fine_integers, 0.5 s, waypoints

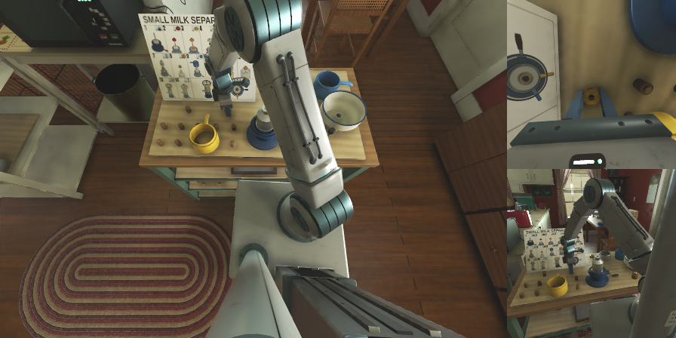R 500 293 30, 0 -1 -100, -98 -22 0, 30. Base. Head 3 69. Camera -21 153 677, 36 2 -93, 5 -100 0
50016,29263,3011,24455,-19617,128,3049,0,0,0,529,12012

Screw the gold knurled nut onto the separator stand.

49150,27954,8434,25803,-17890,49,2045,0,1,0,527,12010
